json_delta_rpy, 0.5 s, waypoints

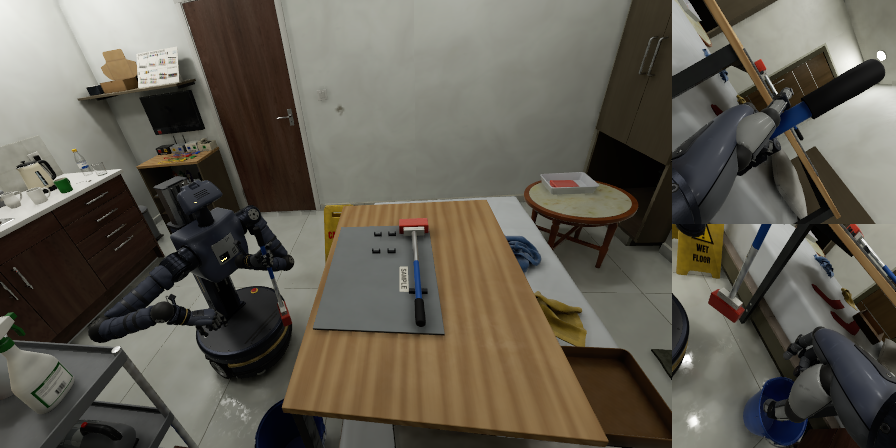R 355 -310 668, 6 9 -99, 55 83 10, 41, tips 15 8 124, 15 85 125, 7 43 74, -10 40 66, -21 39 60. L 405 -14 805, 78 -56 28, -56 -82 -11, 0, tips 64 -97 78, 22 -39 61, 6 -39 52, -12 -37 47, -28 -35 52. Base. Camera 1314 -705 1583, -51 69 -51, 85 51 -14

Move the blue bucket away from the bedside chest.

{"right": {"position": {"x": 0.5, "y": 0.0, "z": -0.2}, "rotation": {"roll": 0.0, "pitch": 0.1, "yaw": 0.0}, "grip": 0.44, "thumb": {"thumb_x": 0.0, "thumb_y": 0.2, "thumb_z": 0.0}, "index": {"index_x": 0.0, "index_y": 0.1, "index_z": 0.0}, "middle": {"middle_x": 0.0, "middle_y": 0.0, "middle_z": -1.5}, "ring": {"ring_x": -0.1, "ring_y": 0.7, "ring_z": -0.1}, "little": {"little_x": 0.7, "little_y": 0.0, "little_z": -0.6}}, "left": {"position": {"x": 0.0, "y": -0.2, "z": -0.1}, "rotation": {"roll": 0.4, "pitch": -0.2, "yaw": -0.3}, "thumb": {"thumb_x": 0.5, "thumb_y": 1.2, "thumb_z": 1.5}, "index": {"index_x": -0.3, "index_y": -1.7, "index_z": -2.5}, "middle": {"middle_x": -0.5, "middle_y": -4.5, "middle_z": 0.4}, "ring": {"ring_x": -0.5, "ring_y": -3.2, "ring_z": -1.2}, "little": {"little_x": -0.3, "little_y": -2.1, "little_z": -2.6}}, "base": {"forward": 4.2, "left": -0.1, "turn_left": -1.8}}
